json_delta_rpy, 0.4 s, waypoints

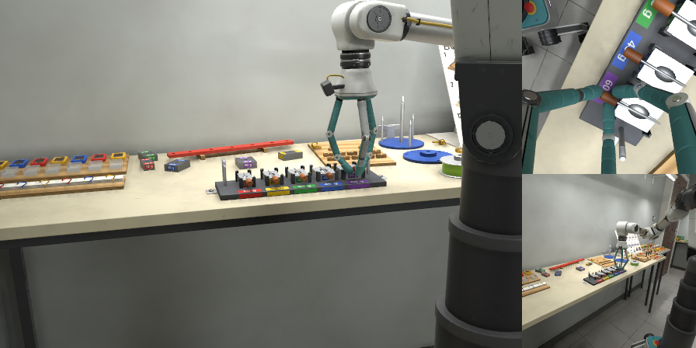R 362 -282 39, -4 3 -100, 75 -66 -5, 12, tips 0 -15 199, 10 5 200, -10 5 201. Base. Camera -183 697 342, 61 -75 -27, -78 -63 -3

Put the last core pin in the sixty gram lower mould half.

{"arm": {"position": {"x": 0.2, "y": 0.5, "z": -5.1}, "grip": 0.00, "thumb": {"thumb_x": 0.0, "thumb_y": 0.4, "thumb_z": 0.1}, "index": {"index_x": -8.7, "index_y": -1.9, "index_z": -2.7}, "middle": {"middle_x": 6.0, "middle_y": -1.2, "middle_z": -2.0}}, "base": {"forward": -0.1, "left": -0.1, "turn_left": 0.0}}
